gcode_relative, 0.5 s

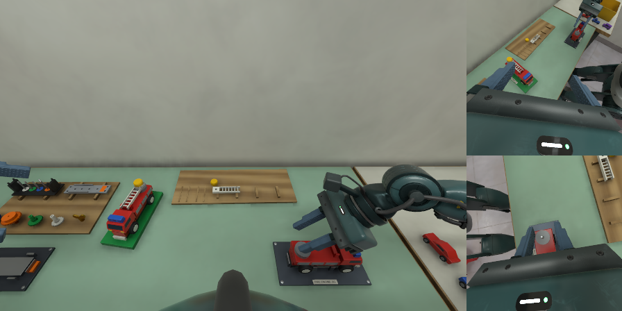R 316 -150 114, 1 62 -79, 100 0 2, 39. L 290 335 278, 38 -73 -57, -90 -42 -6, 110. Base. Head 0 40. Camera 114 0 510, 77 0 -64, 0 -100 0

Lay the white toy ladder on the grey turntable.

T1 G91 G1 X74.4 Y62.9 Z18.6 A-1.1 B0.0 C0.1 S39.3
